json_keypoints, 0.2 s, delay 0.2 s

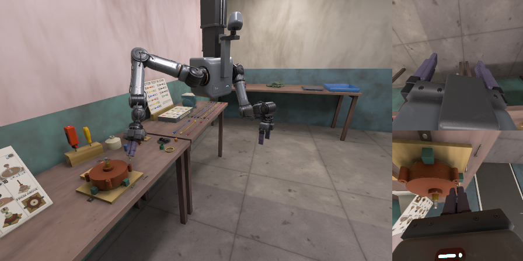R 97 -762 931, 37 -53 -77, 79 61 -4, 8. L 461 -45 867, 0 0 -100, 7 -100 0, 94. Base. Camera 895 -1093 1374, -65 65 -38, 72 70 -3
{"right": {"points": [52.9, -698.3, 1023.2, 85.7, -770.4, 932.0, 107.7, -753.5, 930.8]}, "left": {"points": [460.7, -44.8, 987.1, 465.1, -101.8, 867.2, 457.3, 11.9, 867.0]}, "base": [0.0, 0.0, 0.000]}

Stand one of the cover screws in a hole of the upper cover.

{"right": {"points": [52.8, -710.9, 1017.8, 91.5, -779.0, 926.4, 107.4, -766.9, 926.3]}, "left": {"points": [461.0, -44.2, 987.1, 465.4, -101.1, 867.2, 457.6, 12.6, 867.1]}, "base": [0.0, 0.1, 0.000]}
